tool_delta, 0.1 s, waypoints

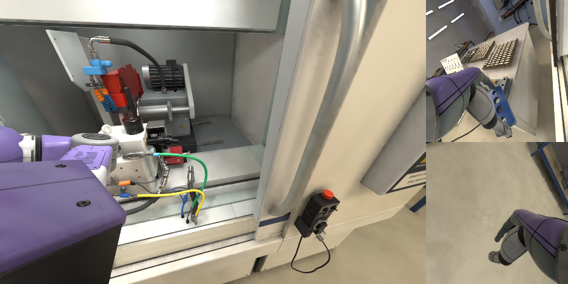R 331 817 -270, -32 88 -36, 90 39 16, 13, tips 14 27 125, 15 67 125, 6 43 74, -10 40 66. L -581 290 43, -2 100 -3, 60 3 80, 59, tips 15 4 124, 15 -96 126, 6 -45 63, -10 -43 56. Base. Head 37 31. Camera 1457, 0 52 85, 100 0 0

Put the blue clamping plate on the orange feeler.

R501500500500500500499t500501500i500499499m500500500r500500500 L560579477499501524485t501481502i500516501m500500500r500500500 B500500500 E497500
